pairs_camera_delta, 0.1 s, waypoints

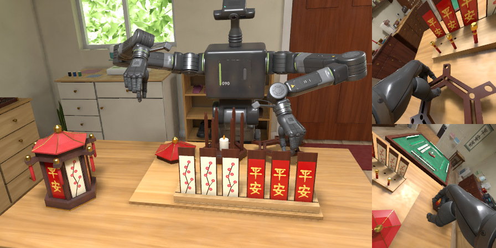R -162 -101 1093, 4 95 31, -20 31 -93, 19, tips 15 23 124, 15 71 126, 7 43 74, -10 40 66, -22 39 60. L 374 102 1093, 6 94 34, -31 -31 90, 13, tips 15 -27 124, 16 -65 125, 6 -43 64, -10 -41 57, -21 -40 52. Base. Camera 589, -6 -93 -37

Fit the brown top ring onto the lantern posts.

R: position x=+0 y=+0 z=+1 rotation rx=+0.5 ry=-0.1 rz=+0.1 grip=-1 thumb thumb_x=+0 thumb_y=+0 thumb_z=+0 index index_x=-1 index_y=-1 index_z=+0 middle middle_x=+0 middle_y=+0 middle_z=+0 ring ring_x=+0 ring_y=-1 ring_z=-1 little little_x=+0 little_y=+0 little_z=+0 | L: position x=+0 y=-76 z=-31 rotation rx=+0.2 ry=+0.2 rz=+0.1 grip=-13 thumb thumb_x=+2 thumb_y=-22 thumb_z=-7 index index_x=+3 index_y=+20 index_z=-7 middle middle_x=+0 middle_y=-2 middle_z=-1 ring ring_x=+0 ring_y=+0 ring_z=+0 little little_x=+0 little_y=-1 little_z=-1 | base forward=+0 left=+0 turn_left=+0.0
